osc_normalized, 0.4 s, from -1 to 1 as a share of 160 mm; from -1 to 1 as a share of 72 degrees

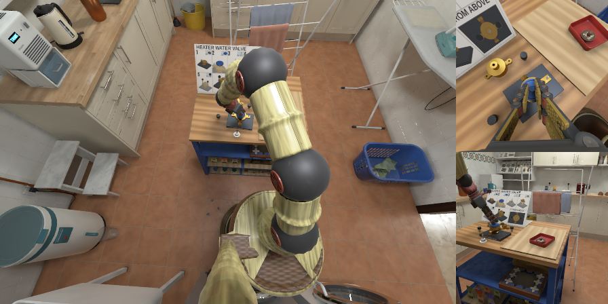R 683 114 109, 37 -34 -87, -68 -73 0, 14. Camera 39 194 956, 41 0 -91, 0 -100 0

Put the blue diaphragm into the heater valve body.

[0.002, -0.013, 0.001, 0.000, 0.000, 0.000, 0.89]
